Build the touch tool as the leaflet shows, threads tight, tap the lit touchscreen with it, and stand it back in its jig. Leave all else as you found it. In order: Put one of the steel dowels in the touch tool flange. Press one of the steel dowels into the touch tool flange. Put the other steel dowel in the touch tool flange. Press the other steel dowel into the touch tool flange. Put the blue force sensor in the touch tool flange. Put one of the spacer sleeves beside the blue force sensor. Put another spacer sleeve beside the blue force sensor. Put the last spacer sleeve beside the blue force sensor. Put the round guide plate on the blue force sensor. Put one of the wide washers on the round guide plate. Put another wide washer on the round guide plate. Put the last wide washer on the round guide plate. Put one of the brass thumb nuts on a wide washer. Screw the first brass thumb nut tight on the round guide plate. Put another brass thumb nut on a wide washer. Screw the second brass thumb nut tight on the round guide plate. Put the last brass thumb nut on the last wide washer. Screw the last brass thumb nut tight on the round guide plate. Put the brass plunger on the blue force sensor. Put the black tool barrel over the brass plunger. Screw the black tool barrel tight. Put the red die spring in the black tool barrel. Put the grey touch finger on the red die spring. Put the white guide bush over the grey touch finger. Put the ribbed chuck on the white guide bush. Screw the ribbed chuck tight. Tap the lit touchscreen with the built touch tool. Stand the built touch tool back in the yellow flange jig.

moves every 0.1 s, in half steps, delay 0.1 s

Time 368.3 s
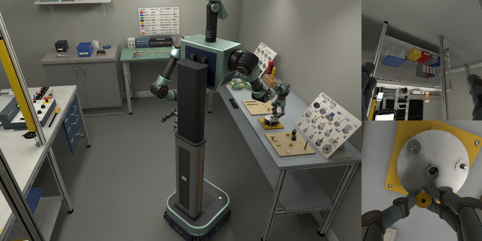C532 R683757674500600500472500596010t500486644i512513646m488513645e626684620 L475768663440564453561500421126t500575645i512426647m488426647e463686644

R498496499500620500500
R496496499501618498500
R497496501501620498500
R497496501502618501500
R498496499502618501500
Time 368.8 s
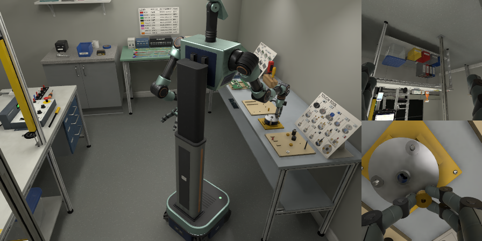C532 R683758674501600500570500572010t500486644i512513646m488513645e626684620 L474768663440564453561500421126t500575645i512426647m488426647e463686644

R498496499500620500500
R498496499500618500500
R497496501500616500500
R497496501501618498500
R499496502501618498500
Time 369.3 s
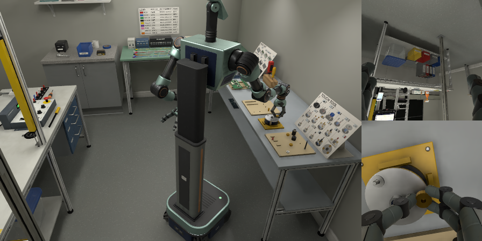C532 R683758674500600499597499474010t500486644i512513646m488513645e626683621 L475768663440564453561500421126t500575645i512426647m488426647e463686644

R500498500503618499500
R500496500502618501500
R500496500502620501500
R500496500500618500500
R500498500500616500500
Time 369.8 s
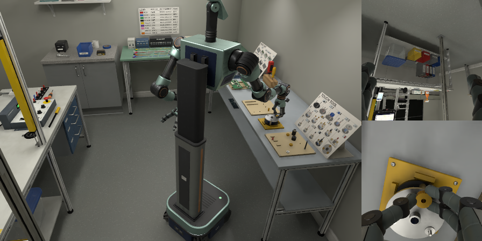C532 R683758674500600500526500403009t500486644i512512645m488513645e626683621 L475768663440564453561500421126t500575645i512426647m488426647e463686644

R498496499500596500500
R498496499501556498500
Rm500476488
hold
hold
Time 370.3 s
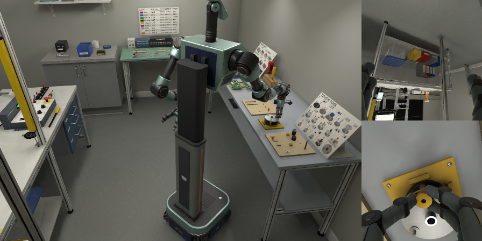C532 R683758674501600500482500402009t500486644i512512645m488514646e626683621 L475768663440564453561500421126t500575645i512426647m488426647e463686644

R498498499502550501500
R498498499502590501500
R498498499500574500500
R496498501500532500500
Ri500479489m500474487
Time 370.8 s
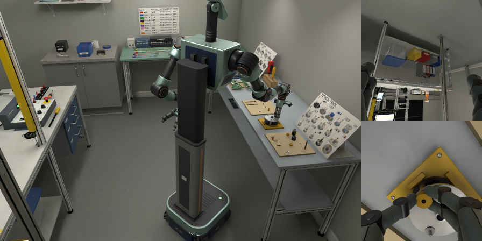C532 R684757674500600500443500418010t500486644i512511645m488515646e627682621 L475768663440564453561500421126t500575645i512426647m488426647e463686644

hold
Rt500522489i500484492m500479491
Rt500508497i500494498m500493498
Rt500499500i500501500m500501500
Rt500498500i500502500m500502500
Rt500497500i500503500m500503500
Ri500503500
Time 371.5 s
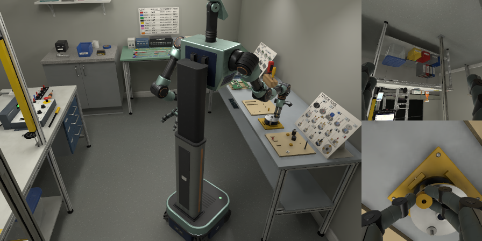C532 R684757674500600500442500418015t500483645i512513646m488518646e627683621 L475768663440564453561500421126t500575645i512426647m488426647e463686644

Rt500498500m500502500
Rt500499500
R496496499i500502500
R496486499i500501499
R497474497500496500500t500497500i500506499m500503500
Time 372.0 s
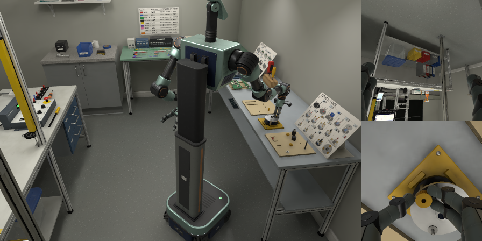C532 R683757674500600500442500419020t500481645i512517646m488520646e626683621 L475768663440564453561500421126t500575645i512426647m488426647e463686644

R499470489500480500500t500495500i500508499m500504500
R503472480500462500500t500495501i500507501
R505484468500438500500i500504501
R505494461498420499500t500498500i500501501
R506500458498410499500
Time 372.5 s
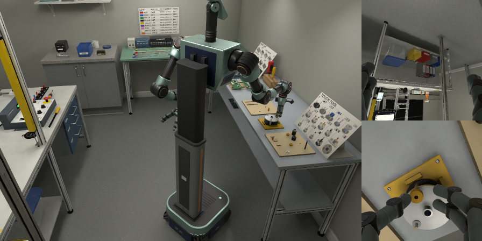C532 R684752669501600500480500402031t500476645i512524646m488523646e625686615 L474768663440564453561500421126t500575645i512426647m488426647e463686644

R504502457498408499500t500499500
R505504455498408499500
R504504457497408501500
R504506457497408501500
R504506457500406500500
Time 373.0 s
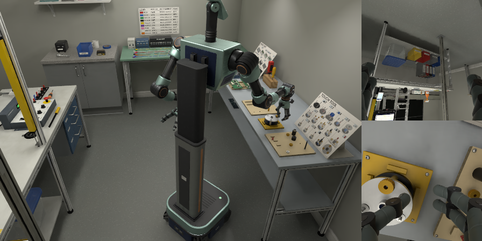C532 R686753658501600499558498418032t500475645i512524646m488523646e625689607 L474768663440564453561500421126t500575645i512426647m488426647e463686644

R504508457500406500500
R506506458498406499500
R504508457498408499500
R504510457501410498500
R504510457501410498500
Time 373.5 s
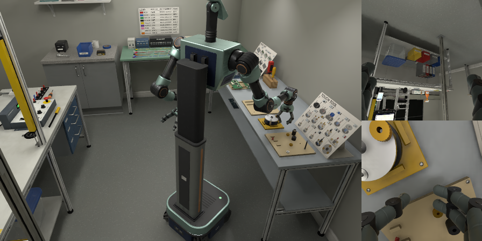C532 R687756647503600500599497487032t500475645i512524646m488523646e625691597 L475768663440564453561500421126t500575645i512426647m488426647e463686644

R504512457500406500500
R504512457498408499500
R504512457498408499500
R504514457501408498500
R504516459501410498500
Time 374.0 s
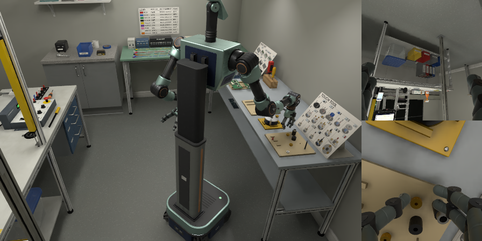C532 R689759637503600501577497564032t500475645i512524646m488523646e625692587 L475768663440564453561500421126t500575645i512426647m488426647e463686644

R502516463500420500500
R504514470500436500500
R501514479500458500500
R499512489500476500500
R499506497500490500500
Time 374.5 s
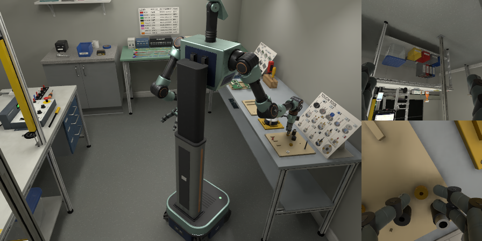C532 R690764630502600503537497593032t500475645i512524646m488523646e626691582 L475768663440564453561500421126t500575645i512426647m488426647e463686644

hold
hold
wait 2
R501508498500498500500
R501520496
R501522496502498501500
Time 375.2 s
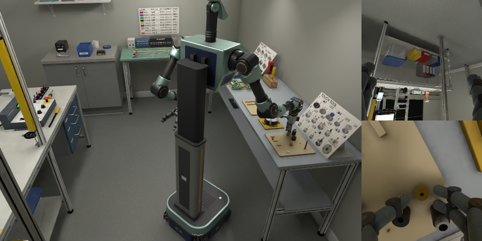C532 R690765630502600503535497594032t500475645i512524646m488523646e626691583 L474768663440564453561500421126t500575645i512426647m488426647e463686644

R499518497
hold
R498502499
hold
Rt500505500i500496500m500496500
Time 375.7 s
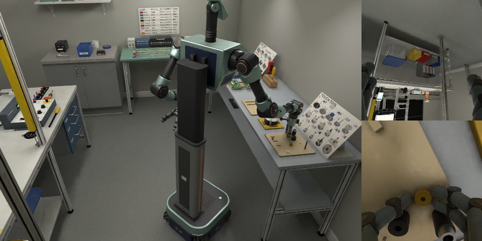C532 R690769630501600504534496594031t500475645i512524646m488523646e626691583 L474768663440564453561500421126t500575645i512426647m488426647e463686644

hold
Ri500496500
Rt500505500i500496500m500496500
Rt500505500i500496500m500496500
Ri500496500m500496500
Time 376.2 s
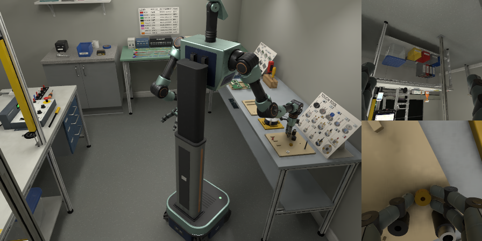C532 R690769630501600504534496594019t500482645i512518646m488518646e626691583 L475768663440564453561500421126t500575645i512426647m488426647e463686644

Rt500505500i500496500m500496500
Rt500499500i500496500m500499500
Rt500504498i500498499m500498499
Rt500510496i500494498m500493498
Rt500516493i500490496m500489496
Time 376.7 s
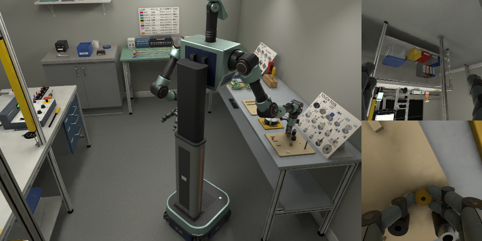C532 R690769630501600504534496594015t500484645i512516646m488516646e626691583 L475768663440564453561500421126t500575645i512426647m488426647e463686644

Ri500489496m500489496
Rt500514494i500488495m500489496
Ri500487495
hold
Ri500488496
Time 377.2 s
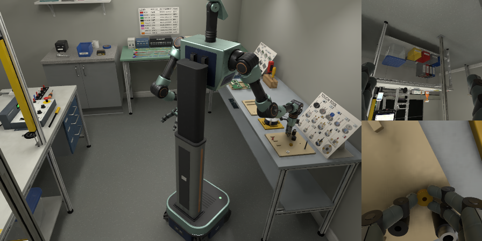C532 R690769630501600504534496594012t500486644i512516646m488515646e626691583 L475768663440564453561500421126t500575645i512426647m488426647e463686644

hold
R498490499
R498476499
R495464507500492500500
R490460518500474500500
R481462536500450500500
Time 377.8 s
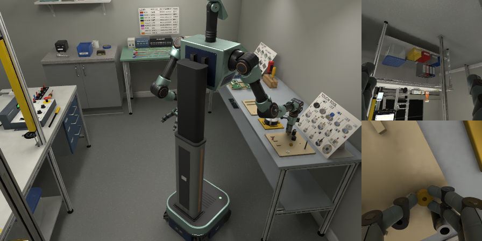C532 R690764631501600504531496595012t500486644i512516646m488515646e626691582 L475768663440564453561500421126t500575645i512426647m488426647e463686644

R475468553498424499500
R470470568498406499500
R469474572498402499500
R468478574499400502500
R467482571499400502500
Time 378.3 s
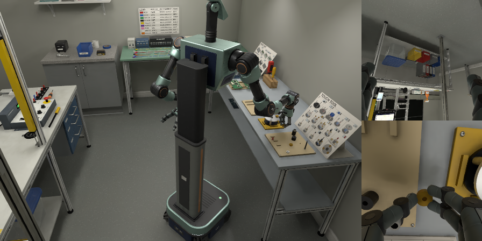C532 R683756646499600503459497591012t500486644i512516646m488515646e623693594 L475768663440564453561500421126t500575645i512426647m488426647e463686644

R468482569500400500500
R468484567500400500500
R470484570500398500500
R470486568500402500500
R468488569500402500500
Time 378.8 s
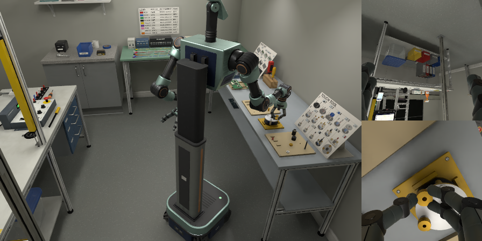C532 R676753664497600500403497525012t500486644i512516646m488515646e619691611 L475768663440564453561500421126t500575645i512426647m488426647e463686644

R468490569501400498500
R470494562501410498500
R475498553500424500500
R483502537500444500500
R488506523500464500500
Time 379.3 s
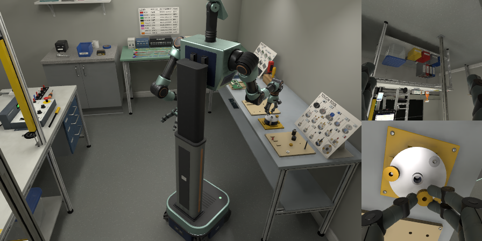C532 R668752680497600498413497451012t500486644i512516646m488515646e616687623 L474768663440564453561500421126t500575645i512426647m488426647e463686644

R493506508501482498500
hold
hold
R501502498499500504500
R503506499497500508500
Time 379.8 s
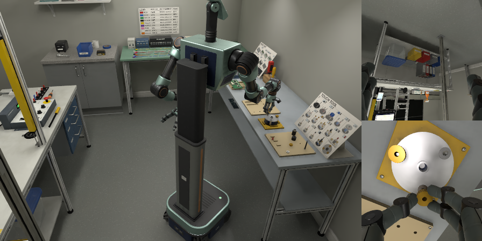C532 R667753682498600498420497441012t500486644i512516646m488515646e616686625 L474768663440564453561500421126t500575645i512426647m488426647e463686644

R504504501
R500504500t500512495i500487495m500489496
R499506497
R497510497
R499508497
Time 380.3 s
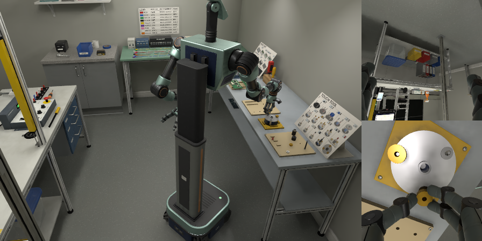C532 R668755682495600496420494441012t500486644i512515646m488514646e618685626 L474768663440564453561500421126t500575645i512426647m488426647e463686644

hold
hold
hold
R501502498500550500500
R501502496500598500500
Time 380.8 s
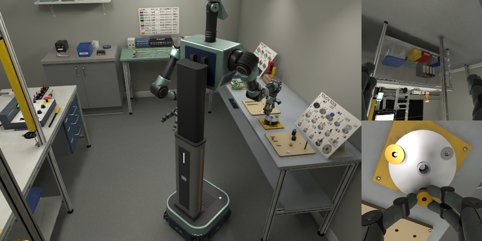C532 R668756682495600497414494450011t500486644i512515646m488514646e618684626 L474768663440564453561500421126t500575645i512426647m488426647e463686644

R502500494500622500500
R500500494500620500500
R500502494502622501500
R498502493503622499500
R498500493500622500500
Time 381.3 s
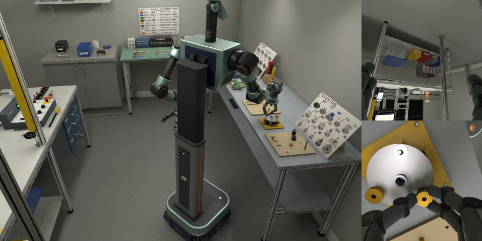C532 R668756681495600504415494552011t500486644i512515646m488514646e617688621 L474768663440564453561500421126t500575645i512426647m488426647e463686644

R496500494500620500500
R496502494500622500500
R495502496502618501500
R495500496502620501500
R494500498500622500500
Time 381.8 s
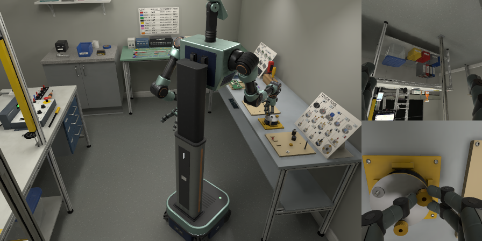C532 R667756680501600507504493600011t500486645i512515646m488514646e613691618 L474768663440565453561500421126t500575645i512426647m488426647e463686644

R494502500500620500500
R494500500500620500500
R494500500502622501500
R495500502502620501500
R495500502500620500500
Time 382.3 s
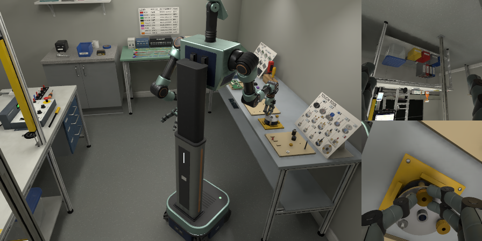C532 R666756681506600503589493544011t500486645i512515646m488514646e610691620 L474768663440564453561500421126t500575645i512426647m488426647e463686644

R497500503500620500500
R497500503500618500500
R499500504501620498500
R499500504503620499500
R501500503502618501500
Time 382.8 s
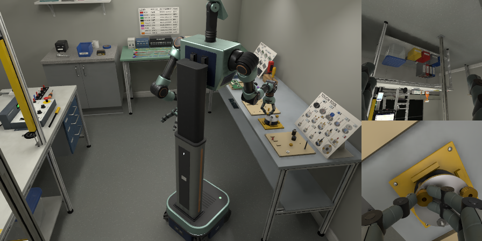C532 R666756682506600496583493444011t500486644i512515646m488514646e611688624 L474768663440564453561500421126t500575645i512426647m488426647e463686644

R501500503502622501500
R503500503500618500500
R504500501500620500500t500510496i500490496m500492497
R504500499502620501500t500504499i500496499m500497499
R504500499503614499500t500499500i500501500m500501500
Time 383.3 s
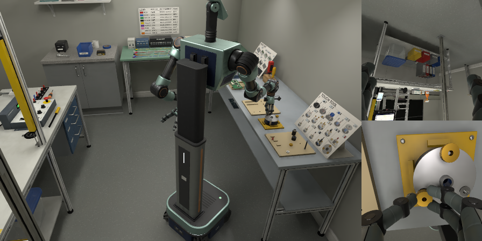C532 R667756682500600493491493401012t500486645i512515646m488514646e616685627 L474768663440564453561500421126t500575645i512426647m488426647e463686644

R503500499501584498500t500498500i500502500m500502500
R501500498500536500500t500497500i500503500m500503500
Rt500497500i500503500
Rm500502500
R498498499500496500500
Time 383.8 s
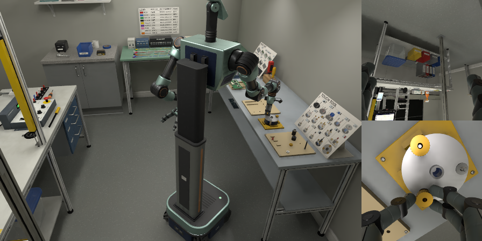C532 R667756682497600494455493411019t500482645i512519646m488518646e617684627 L474768663440564453561500421126t500575645i512426647m488426647e463686644

R498498499500460500500
R498498499501416498500
R497498497503388499500t500499500
R497498497502380501500i500499500
R497498497500382500500t500499500
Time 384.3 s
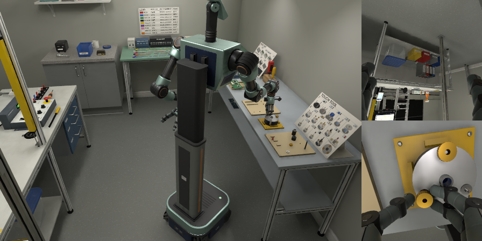C532 R667756682502600494523494403021t500481645i512520646m488519646e615686626 L474768663440564453561500421126t500575645i512426647m488426647e463686644

R497498497500380500500t500498500i500500501m500501500
R497498497500382500500i500501500
R497498497499378502500i500501500
R497498497499378502500
R499498496499380502500
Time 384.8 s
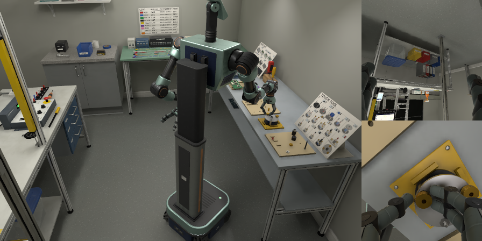C532 R667756682505600498596495473023t500479645i512520646m488520646e612688624 L474768663440564453561500421126t500575645i512426647m488426647e463686644

R500500494499380502500
R500498494499382502500
R499498496499378502500
R501498496499380502500
R501498496499382502500
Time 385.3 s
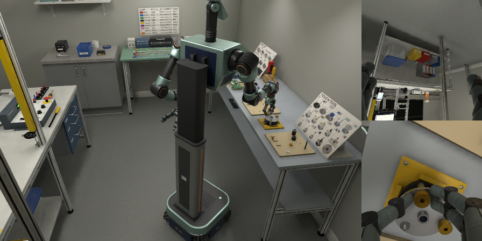C532 R667756681503600502570496571024t500479645i512520646m488520646e612690621 L474768663440564453561500421126t500575645i512426647m488426647e463686644

R501498496497380501500
R501498498498382499500
R501498498498380499500
R501498498498380499500
R501498498498380499500
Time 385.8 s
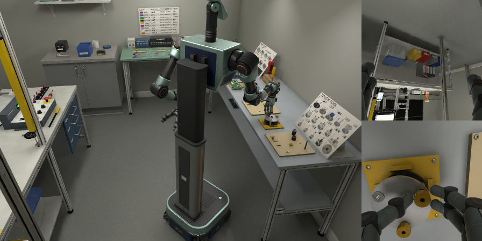C532 R667756681500600502472498596024t500479645i512520646m488520646e614689621 L474768663440564453561500421126t500575645i512426647m488426647e463686644

R500498500498378499500
R500498500498378499500
R500498500498382499500
R500498500498382499500
R500498500499380497500
